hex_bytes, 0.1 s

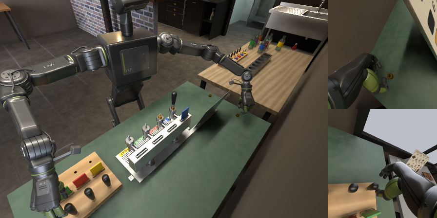R -319 627 181, 1 100 0, 28 0 -96, 41, tips 15 19 124, 24 75 125, 6 75 125, -10 40 66, -22 39 59. L 532 739 781, -1 100 -1, -7 1 100, 19, tips 17 -24 107, 17 -70 108, 6 -44 74, -10 -40 66, -21 -39 60. Base. Camera 1590, 2 69 73, 100 -3 0

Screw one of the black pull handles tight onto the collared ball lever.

7FB7F188B800800800930800800800800800800800800800800800800800800800800800800800800800CE5800800800800800800800800800800800800800800800800800800
